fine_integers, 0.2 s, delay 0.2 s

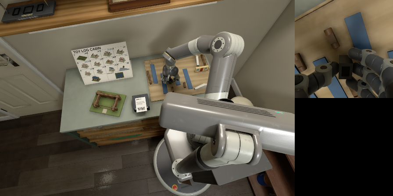R 559 -20 74, -3 -5 -100, 57 82 -6, 20, tips 0 -20 175, 30 15 176, 0 23 178, -30 15 176. Base. Camera -70 266 1137, 45 -6 -89, -27 -96 -7
55939,-1962,7389,-9376,-29799,895,1958,0,-1994,17483,3034,1538,17635,0,2293,17845,-3034,1540,17632,0,0,0

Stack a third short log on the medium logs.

51951,7146,8597,-9321,-29773,915,475,0,-1677,17481,3034,1601,17733,0,1402,17651,-3034,1604,17730,-1,-2,2
